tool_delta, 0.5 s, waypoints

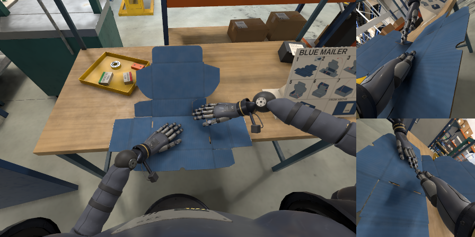R 164 595 353, -14 99 3, -97 -14 21, 30, tips 56 104 75, 26 143 97, 4 154 102, -17 145 98, -40 123 86. L -49 655 276, 24 93 27, -64 36 -68, 30, tips 56 -104 74, 27 -143 97, 4 -154 101, -18 -145 97, -40 -123 86. Base. Head -5 57. Camera 1428, 0 84 54, 100 0 0

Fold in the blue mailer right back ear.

R498500502500500500501t500500500i500500500m500500500r500500499 L500506508494501500485t500500500i499503505m500511511r500501501l500500500 B500500500 E504501
